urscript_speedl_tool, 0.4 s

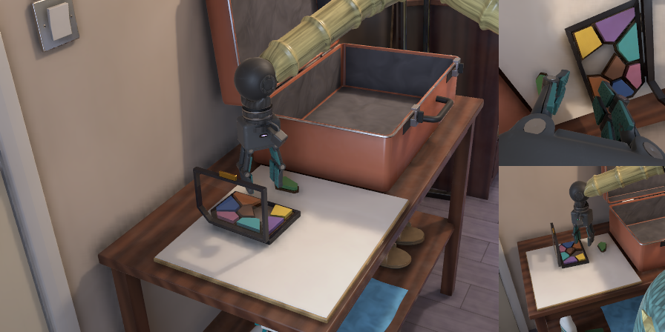R -18 674 1158, -1 100 0, -95 -1 -32, 53. Camera 748, -3 48 87, 100 7 0

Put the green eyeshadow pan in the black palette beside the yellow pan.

speedl(in_tool([-0.070, -0.147, 0.023, 0.01, 0.00, -0.55]), a=5)
rq_move(134)
